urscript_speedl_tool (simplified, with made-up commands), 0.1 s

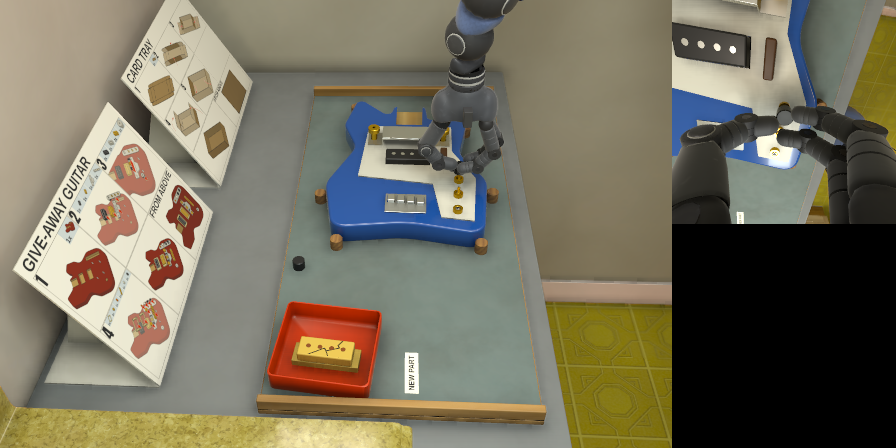R 191 819 1051, 1 100 -1, 100 -1 -1, 4, tips 0 -17 159, 15 17 161, -15 2 157. Base. Camera 911, -3 67 74, 100 5 0

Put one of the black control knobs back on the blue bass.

speedl(in_tool([0.001, 0.003, 0.012, 0.00, 0.00, 0.00]), a=5)
rq_move(255)
set_thumb([0.000, 0.000, 0.000])
set_index([0.000, 0.000, 0.000])
set_middle([0.000, 0.000, 0.000])
set_base([0.000, 0.000, 0.00])
